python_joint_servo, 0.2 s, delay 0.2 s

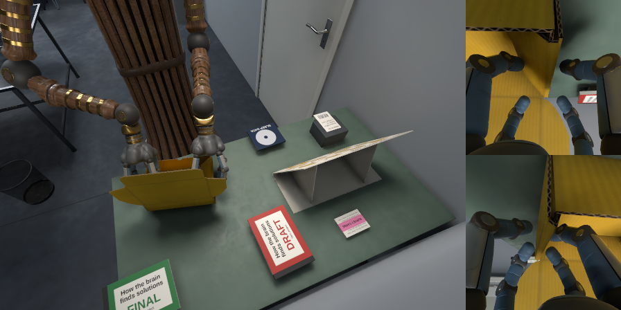R joints 71 35 -122 102 -6 -68 25, 625 -181 59, 59 -11 -80, 67 62 41, 42, tips 0 -36 176, 19 4 179, -6 25 176, -26 -9 174. L joints -34 2 19 92 1 -57 -45, 701 58 72, 58 -18 -79, -36 82 -45, 76, tips 0 48 179, 53 0 180, 0 -48 179, -48 0 179. Torso joints 554. Base. Camera 1152 -17 849, -55 21 -81, 38 92 -2
right.servo_j([1.242, 0.612, -2.125, 1.784, -0.099, -1.190, 0.433])
right.gripper.move(0.042)
right.move_thumb(0.000, -0.036, 0.176)
right.move_index(0.019, 0.004, 0.179)
right.move_middle(-0.006, 0.025, 0.176)
right.move_ring(-0.026, -0.009, 0.174)
left.servo_j([-0.602, 0.038, 0.333, 1.614, 0.011, -0.991, -0.785])
left.gripper.move(0.076)
left.move_thumb(0.000, 0.048, 0.179)
left.move_index(0.053, 0.000, 0.180)
left.move_middle(0.000, -0.048, 0.179)
left.move_ring(-0.048, 0.000, 0.179)
torso.move(0.554)
base.move(0.000, 0.000, 0.000)

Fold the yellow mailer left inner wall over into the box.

right.servo_j([1.306, 0.576, -2.206, 1.772, -0.306, -1.191, 0.582])
right.gripper.move(0.082)
right.move_thumb(0.000, -0.052, 0.179)
right.move_index(0.066, -0.003, 0.171)
right.move_middle(-0.001, 0.049, 0.179)
right.move_ring(-0.048, 0.000, 0.179)
left.servo_j([-0.599, -0.023, 0.331, 1.624, 0.000, -0.831, -0.789])
left.move_thumb(0.000, 0.047, 0.179)
left.move_index(0.046, 0.003, 0.178)
left.move_ring(-0.048, 0.001, 0.179)
